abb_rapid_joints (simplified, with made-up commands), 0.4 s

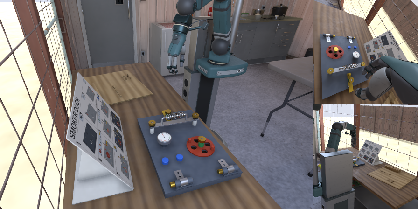R joints 55 20 84 54 0, 392 -453 282, -14 21 -97, 55 -80 -26, 40, tips 15 20 124, 24 74 125, 6 74 126. Torso joints 630. Base. Camera 1093 -794 581, -80 28 -53, 32 95 1
MoveAbsJ [55.3,20.0,83.7,54.3,0.3], v10, fine, tool0;
g_MoveTo 39.5;
Set_thumb [15.0,19.6,124.2];
Set_index [24.3,74.4,125.4];
Set_middle [6.0,73.9,125.7];
Set_torso [630.5];
Set_base [0.0,0.0,0.0];

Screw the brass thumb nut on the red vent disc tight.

MoveAbsJ [55.6,20.0,83.6,54.5,0.0], v10, fine, tool0;
g_MoveTo 39.7;
Set_thumb [15.1,19.5,124.2];
Set_middle [5.9,74.0,125.7];
